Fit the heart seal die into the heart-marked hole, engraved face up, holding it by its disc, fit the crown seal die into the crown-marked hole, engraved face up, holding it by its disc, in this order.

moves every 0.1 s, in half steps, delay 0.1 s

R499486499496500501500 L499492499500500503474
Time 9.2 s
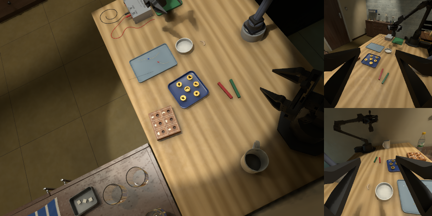C568 R483683419554513417416507446066 L549657325423518561563503578066

L496496501500500500500
L487504504500502497500
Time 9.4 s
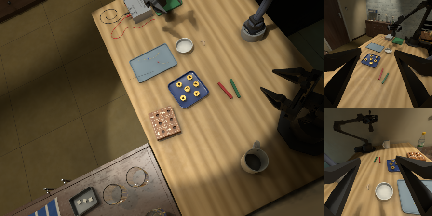C568 R483683419554513417416507446066 L549657325423518561563503578058

L478516512497504494500
L468528524495506491500
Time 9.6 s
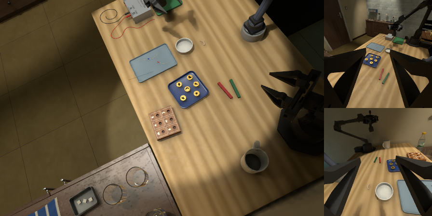C568 R483683420554513417416507446066 L548658325423519561563503578041

L459542535492506491500
L449554545489506488500
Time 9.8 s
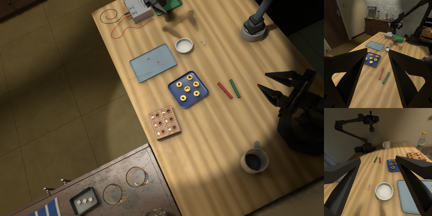C568 R483683420554513417416507446066 L546660327424521562564503577040

L437560553486508488500
L427562560484510485500
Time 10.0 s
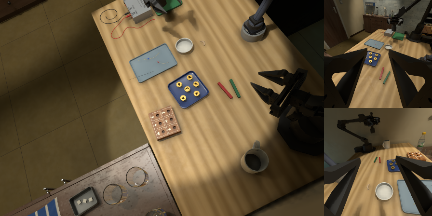C568 R483683420554513417416507446066 L542664331426526563566504575040

L419568565481510485500
L411570566478510485500
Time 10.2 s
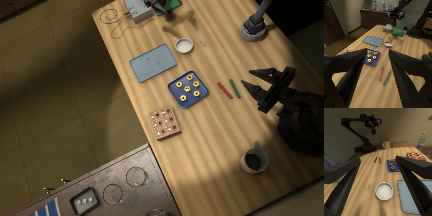C568 R483683420554513417416507446066 L536671336430532564568503573040

L407570568479510487500
L404572568479512487500
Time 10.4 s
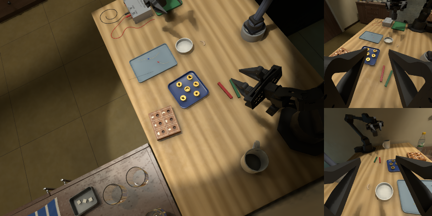C568 R483683420554513417416507446066 L530677341434540564571504571040

L406574569481512485500
L406572572481512485500
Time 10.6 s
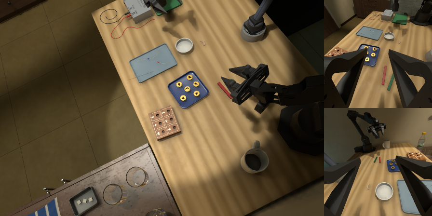C568 R483683419554513417416507446066 L523685346438547563573504568040

L407574573481512485500
L408576572481512485500
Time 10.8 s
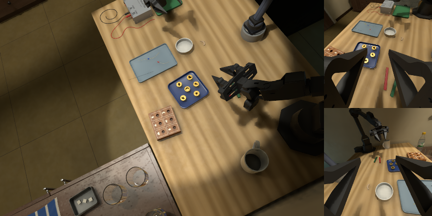C568 R483683419554513417416507446066 L516692351443554562575503566040

L409578569481512485500
L410582568481512485500
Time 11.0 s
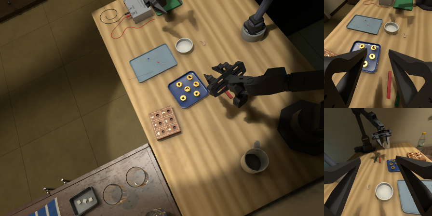C568 R483683420554513417416507446066 L509699357449560561578503563040

L416580565483512488500
L424576563488510493500
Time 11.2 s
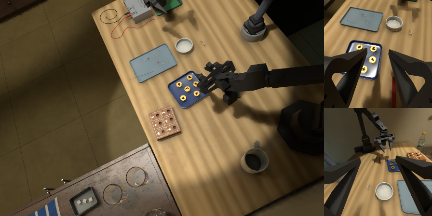C568 R483683419554513417416507446066 L503707362454566559580502560040

L437562553
L449546542
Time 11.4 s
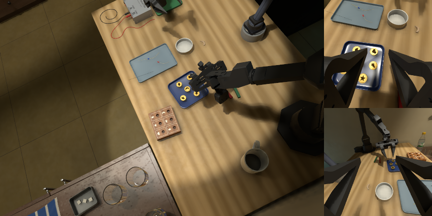C568 R483683419554513417416507446066 L498714366458570558581501558040

L462528533
L471510522501500504500
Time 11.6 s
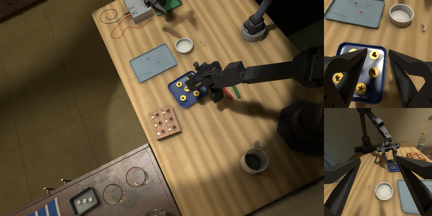C568 R483683420554513417416507446066 L495720368459571557582501557040

L480498516
hold
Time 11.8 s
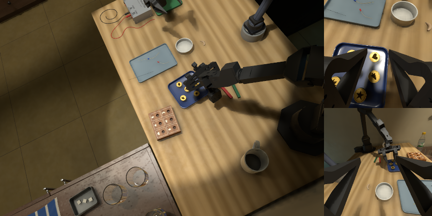C568 R483683420554513417416507446066 L493722369459571557582501558040

L487484512
hold
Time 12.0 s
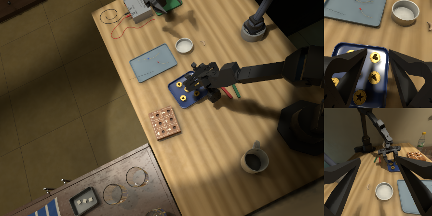C568 R483683420554513417416507446066 L493723370459571557582501558040

hold
L489490502
L488504490506500503500
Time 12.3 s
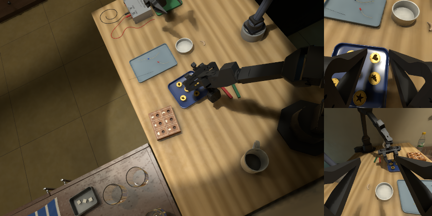C568 R483683420554513417416507446066 L493723370459571557582501558040

L486516485
L486522483507496499500
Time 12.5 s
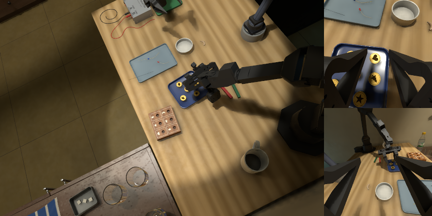C568 R483683420554513417416507446066 L493723370459571557582502557040

L489522485
L493514493
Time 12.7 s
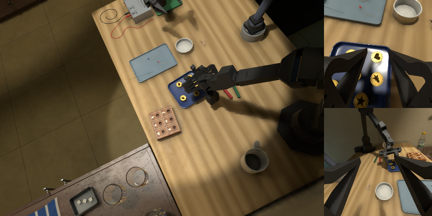C568 R483683420554513417416507446066 L492725369459570558582501557040

L494506497
L494500497501498501500
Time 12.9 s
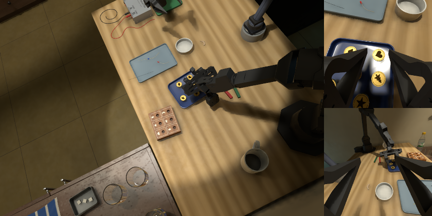C568 R483683420554513417416507446066 L491728368459570559582500557040

hold
hold
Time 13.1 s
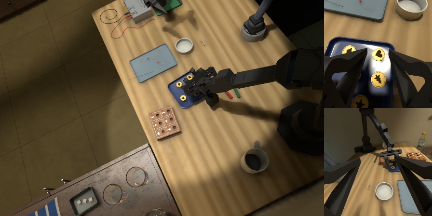C568 R483683420554513417416507446066 L491728368459570559582499558040

L496492496501498501460
hold
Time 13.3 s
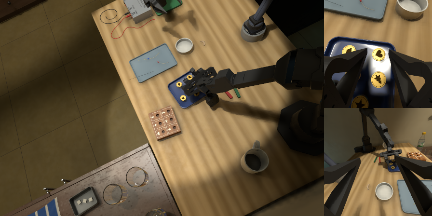C568 R483683420554513417416507446066 L491728368459570559582499558040

hold
hold
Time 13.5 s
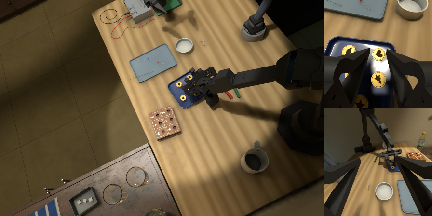C568 R483683420554513417416507446066 L491728368459570559582499558027

hold
hold
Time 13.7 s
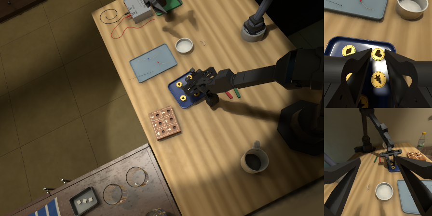C568 R483683420554513417416507446066 L491728368459570559582499558024

L489468500503500506500
L482444498504500510500
L475422488502498511500
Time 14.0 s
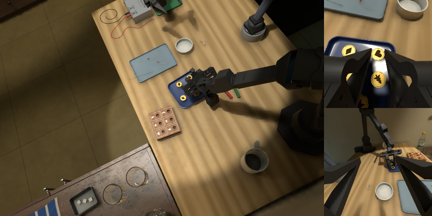C568 R483683420554513417416507446066 L491728368459570559582499558024

L467402471502496511500
L454400439502490511500
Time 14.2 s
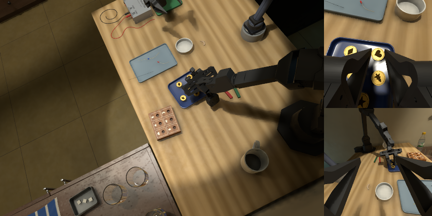C568 R483683420554513417416507446066 L491726368459570559582499558024

L444412410502484511500
L434436386501480510500
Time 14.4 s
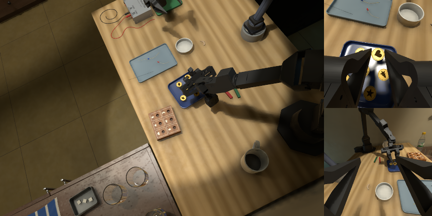C568 R483683420554513417416507446066 L489721363458570558580499560024

L429454377500478506500
L431462376501478504500
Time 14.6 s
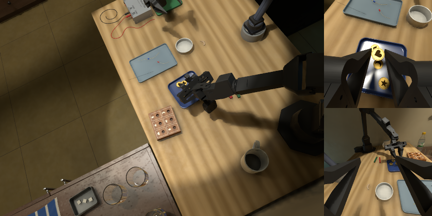C568 R483683420554513417416507446066 L485719354455570556577499564024

L433468376500478506500
L435476375500478506500
